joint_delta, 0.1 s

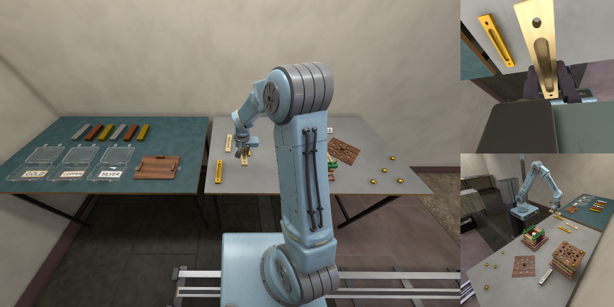R joints -16 30 1 109 -13 47 3, 517 133 156, -1 0 -100, 2 -100 0, 27. Torso joints 508. Base. Camera 18 184 713, 66 0 -75, 0 -100 0

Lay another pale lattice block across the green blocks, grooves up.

R501477500485488547485490 B500500500
